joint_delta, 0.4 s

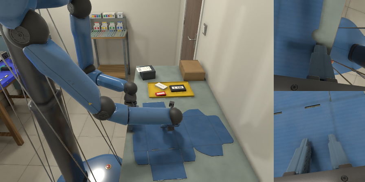R joints -14 22 56 36 -77 88, 522 30 21, -7 58 -81, 99 14 1, 34. L joints -29 -12 104 18 -82 126, 320 4 21, 0 -35 -94, -99 -14 5, 0. Torso joints 816. Base. Camera 440 -715 745, -9 83 -55, 100 8 -3

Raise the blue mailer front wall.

R496505471498518493501 L507506547484468501500 B500500500
